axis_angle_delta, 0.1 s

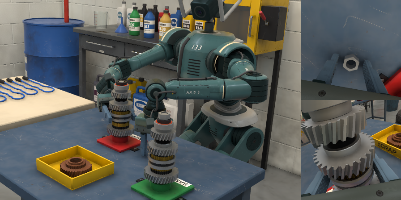R 527 263 898, 9 96 -26, 100 -10 0, 72. L 473 393 815, 0 -1 -100, 67 -74 1, 48. Base. Camera 1039 1483 1362, -43 -85 -29, -90 44 4

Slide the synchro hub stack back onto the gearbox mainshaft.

right position: -0.1 -0.2 -0.3; rotation: 0.97 -0.22 -0.04 0.4; gripper: 6.2
left position: -0.1 0.0 0.1; rotation: 0.49 -0.87 0.00 0.1
